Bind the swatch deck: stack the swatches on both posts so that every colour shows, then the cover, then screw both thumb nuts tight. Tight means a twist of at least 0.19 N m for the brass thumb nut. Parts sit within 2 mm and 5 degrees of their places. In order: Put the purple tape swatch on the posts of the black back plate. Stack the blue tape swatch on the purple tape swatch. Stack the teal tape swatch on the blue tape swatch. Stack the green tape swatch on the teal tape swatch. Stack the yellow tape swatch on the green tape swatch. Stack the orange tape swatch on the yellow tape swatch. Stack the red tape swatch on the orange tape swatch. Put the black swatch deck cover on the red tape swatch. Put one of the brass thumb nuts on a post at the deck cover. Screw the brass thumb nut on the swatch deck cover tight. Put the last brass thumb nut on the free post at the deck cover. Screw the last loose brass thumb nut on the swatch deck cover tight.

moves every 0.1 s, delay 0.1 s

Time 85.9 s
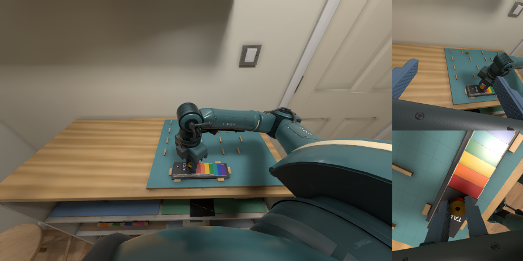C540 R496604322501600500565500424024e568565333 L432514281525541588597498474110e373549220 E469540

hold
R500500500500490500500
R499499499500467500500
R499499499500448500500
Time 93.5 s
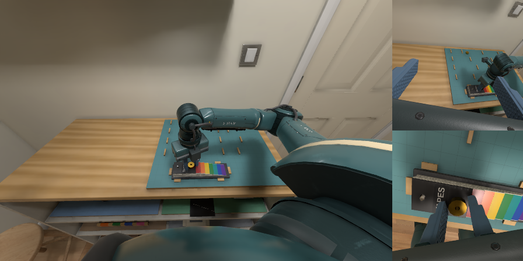C540 R495604322500600500585500552030e568562334 L432513281525541588597498474110e373549220 E469540

R500500500500438500500
R500500500500437500500
R500500500500437499500e500492502
R500500500500438499500
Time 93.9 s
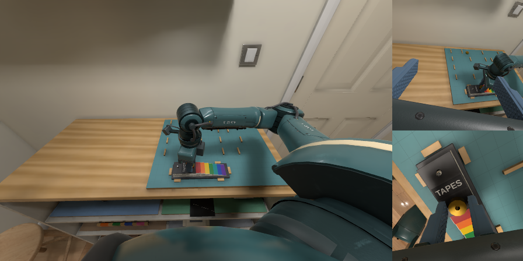C540 R495604322500600500513500599030e568560335 L432513281525541588597498474110e373549220 E469540

R500500500500438500500
R500500500500437500500
R500500500500437500500
R500500500500437499500
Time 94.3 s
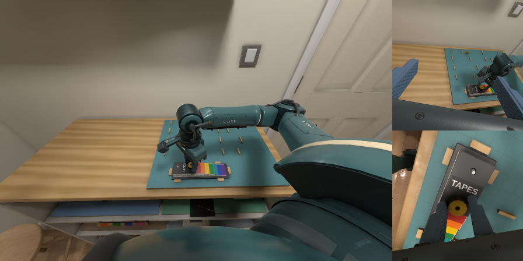C540 R495604322500600500431500573030e568558335 L432514281525541588597498474110e373549219 E469540

R500500500500438499500
R500500500500438500500
R500500500499438500500
R500500500500438499500
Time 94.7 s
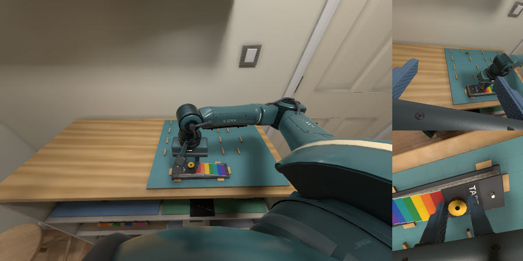C540 R495604322500600500400500492030e569556335 L432514281525541588597498474110e373549219 E469540

R500500500500437499500
R500500500500437500500
R500500500500439500500
R500500500500457500500
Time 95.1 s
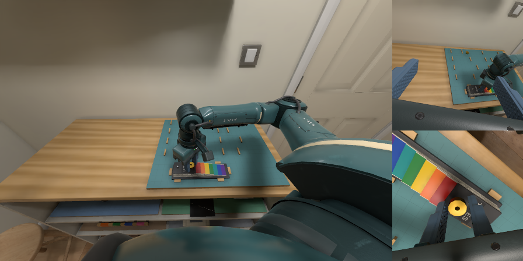C540 R495604322500600500444500417030e569555336 L432514281525541588597498474110e373549219 E469540

hold
R500500500500496500500
hold
hold
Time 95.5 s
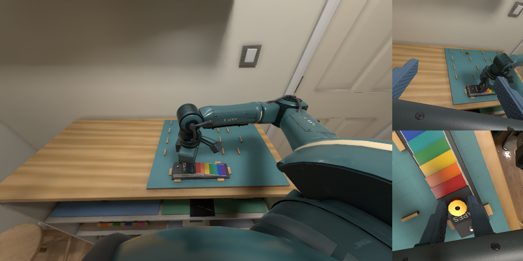C540 R495604322500600500479500402030e569555336 L432514281525541588597498474110e373549219 E469540

R500500500500501500479
hold
hold
hold
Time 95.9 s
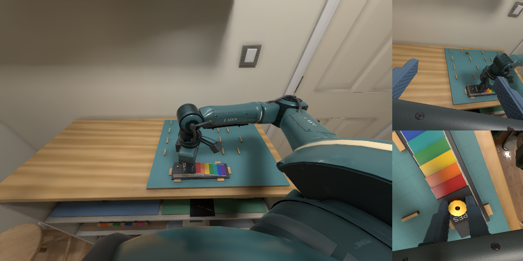C540 R495604322500600500479500402023e569555336 L432514281525541588597498474110e373549219 E469540

R500500500500501500500
R500500500500520500500
R500500500500544500500
R500500500500558500500e498501500
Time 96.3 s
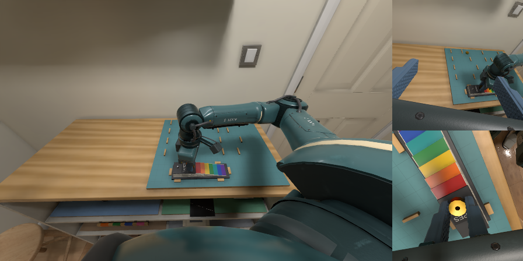C540 R495604322500600500469500405022e569555336 L432514281525541588597498474110e373549219 E469540

R500500500500562500500
R500500500500563500500
R500500500500563500500
R500500500500562501500
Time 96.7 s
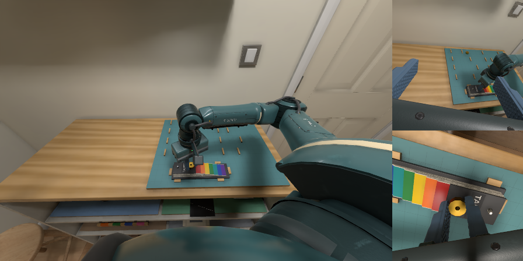C540 R495604322500600500408500461022e568556335 L432514281525541588597498474110e373549219 E469540

R500500500500562501500e502500500
R500500500500563501500
R500500500500563501500
R500500500501563501500
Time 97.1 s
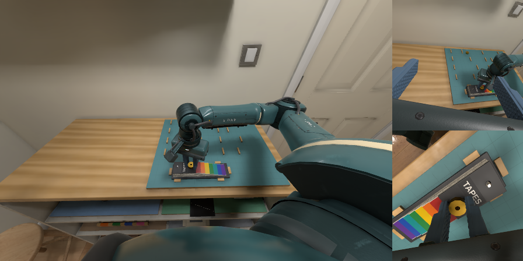C540 R495604322501600500412501547022e568556335 L432513281525541588597498474110e373549220 E469540

R500500500501562501500
R500500500501563501500
R500500500501563501500
R500500500501563501500
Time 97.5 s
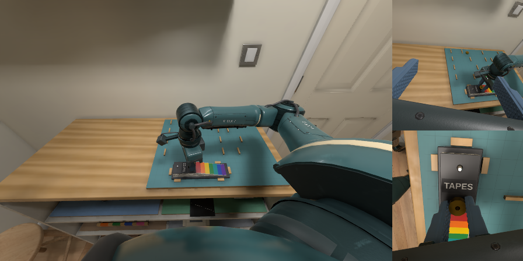C540 R495604322501600499482501598022e568559335 L432513281525541588597498474110e373549220 E469540

R500500500501562501500
R500500500501562500500e500501500
R500500500500562500500
R500500500500563500500
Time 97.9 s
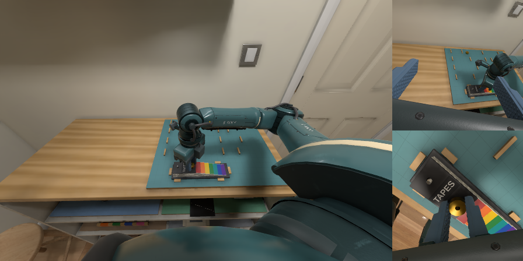C540 R495604322500600500565500576022e568561334 L432513281525541588597498474110e373549220 E469540

R500500500500562500500
R500500500500550500500
R500500500500534500500
R500500500500523500500
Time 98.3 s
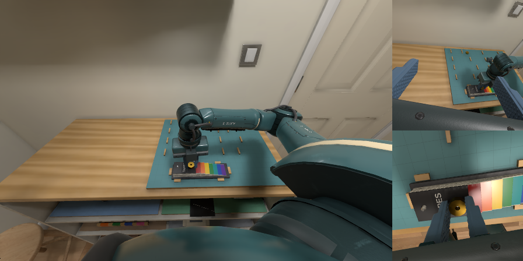C540 R495604322500600500600500503022e568563334 L432513281525541588597498474110e373549220 E469540

R500500500500521500500
R500500500500521500500
R500500500501520500500
R500500500501520500500
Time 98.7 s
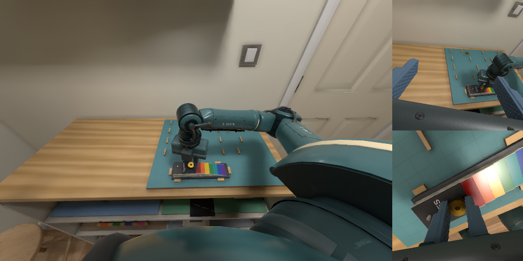C540 R495604322500600500596499471022e568564334 L432513281525541588597498474110e373549220 E469540

R500500500500520501500
R500500500500521501500
R500500500500521500500
R500500500500521500500
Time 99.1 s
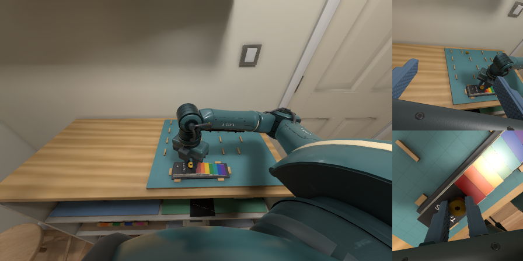C540 R495604322500600500583500445022e568565333 L432513281525541588597498474110e373549220 E469540

R500500500500520500500
R500500500500514500500
Re501497501
hold
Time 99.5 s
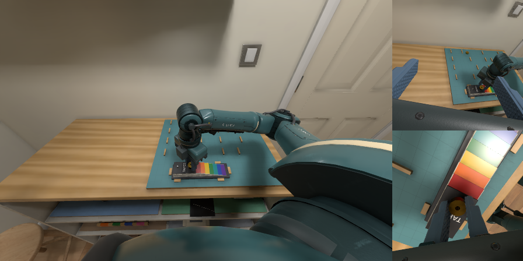C540 R495604322501600500566499425022e567566333 L432513281525541588597498474110e373549220 E469540

hold
R500500500500500500515
R500500500500500500508
hold
